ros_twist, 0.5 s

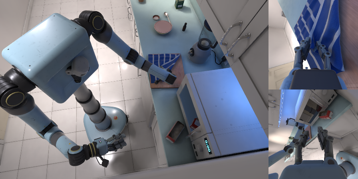R 454 -90 312, 48 80 -36, 29 -53 -79, 30. L 316 555 40, -58 52 -63, 74 0 -67, 20. Camera 592 -163 1147, -28 36 -89, 81 59 -2

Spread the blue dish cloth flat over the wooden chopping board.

right_twist: {linear: {x: 0.000, y: 0.000, z: 0.000}, angular: {x: 0.00, y: 0.00, z: 0.00}}
right_gripper: {position: 0.030}
left_twist: {linear: {x: -0.007, y: -0.001, z: 0.007}, angular: {x: 0.00, y: 0.00, z: 0.00}}
left_gripper: {position: 0.004}
